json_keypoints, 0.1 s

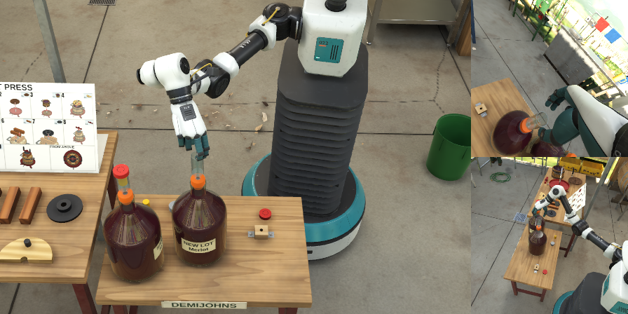R 647 -327 454, -1 1 -100, 83 55 0, 45, tips 15 17 124, 24 77 125, 6 76 125, -10 40 63, -21 39 57. Base. Camera 1652 -68 1483, -69 -11 -72, -17 98 2
{"arm": {"points": [647.8, -328.7, 573.6, 620.3, -345.1, 453.5, 674.1, -309.2, 453.7], "thumb": [15.1, 16.6, 124.3], "index": [23.9, 76.6, 125.3], "middle": [6.2, 76.1, 125.3], "ring": [-10.0, 40.1, 63.0], "little": [-21.5, 38.6, 56.9]}, "base": [0.0, 0.0, 0.000]}

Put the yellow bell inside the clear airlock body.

{"arm": {"points": [647.9, -328.9, 573.1, 616.3, -348.0, 453.0, 678.3, -306.6, 453.2], "thumb": [15.1, -0.4, 125.3], "index": [18.9, 95.6, 126.3], "middle": [5.2, 51.1, 104.3], "ring": [-9.9, 40.1, 64.0], "little": [-20.9, 38.3, 57.3]}}
